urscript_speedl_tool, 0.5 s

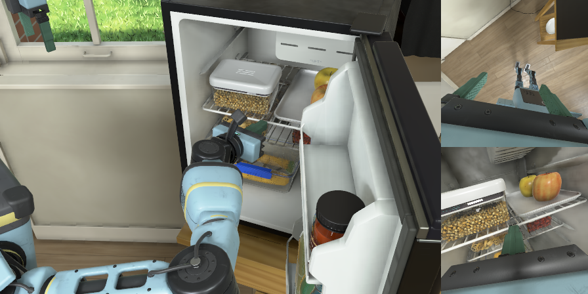R 69 653 891, 59 17 79, 80 0 -60, 0. L -456 476 1037, 0 100 0, 66 0 -75, 110. Camera 1906, -3 62 78, 100 4 0

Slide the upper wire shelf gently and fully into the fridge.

speedl(in_tool([0.014, -0.020, 0.080, 0.00, 0.00, 0.00]), a=5) # right
rq_move(255) # right
speedl(in_tool([0.000, 0.000, 0.000, 0.00, 0.00, 0.00]), a=5) # left
rq_move(0) # left
